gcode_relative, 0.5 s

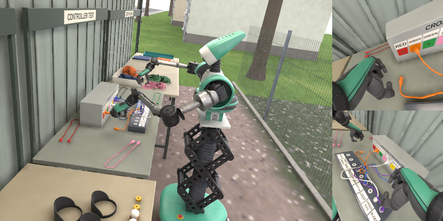R 488 -413 1035, -15 25 -96, 87 49 -1, 16, tips 17 25 107, 17 68 108, 6 44 75, -10 41 66, -21 39 60. L 594 34 924, 5 -20 -98, -97 -26 0, 18, tips 17 -23 106, 17 -68 108, 7 -44 75, -10 -40 66, -21 -39 59. Base. Camera 322 1640 1646, -2 -93 -36, -99 -3 13

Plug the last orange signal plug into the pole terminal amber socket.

T1 G91 G1 X0.0 Y0.0 Z0.0 A0.0 B0.0 C0.0 S16.0
T2 G91 G1 X0.0 Y0.0 Z0.0 A0.0 B0.0 C0.0 S12.3
T2 M100 (thumb) -0.4 -3.8 0.1
T2 M100 (index) 0.0 -0.8 -0.1
T2 M100 (middle) -0.2 0.1 -0.8
T2 M100 (ring) -0.1 0.4 0.6
T2 M100 (little) -0.7 0.0 0.4
